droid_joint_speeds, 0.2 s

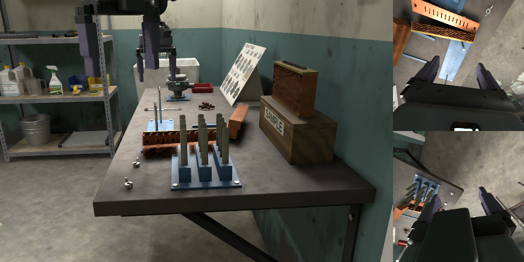R joints 16 -8 -32 86 7 -104 25, 463 1 315, 0 0 -100, 0 -100 0, 94. L joints 35 74 -106 127 -28 -47 -92, 125 307 222, 0 -1 -100, -46 -89 1, 86. Torso joints 760. Base. Camera 903 -254 374, -69 64 -33, 68 73 -2

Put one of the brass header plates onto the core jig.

[0.00, 0.00, 0.00, 0.00, 0.00, 0.00, 0.00, 0.00, -0.02, 0.05, 0.12, -0.05, -0.07, 0.13, 0.67, 0.13, 0.000, 0.000, 0.000, 0.00]
